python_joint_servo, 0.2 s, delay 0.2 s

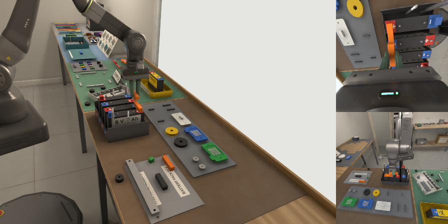R joints 19 38 86 0 55 -93, 511 -226 997, 1 -1 -100, -96 28 -1, 15. Torso joints 519. Base. Camera -27 -1010 1433, 60 64 -48, 75 -66 8
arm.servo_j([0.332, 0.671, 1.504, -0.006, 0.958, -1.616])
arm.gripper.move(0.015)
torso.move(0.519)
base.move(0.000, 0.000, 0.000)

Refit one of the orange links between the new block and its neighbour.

arm.servo_j([0.212, 0.676, 1.548, -0.002, 0.910, -1.525])
arm.gripper.move(0.000)
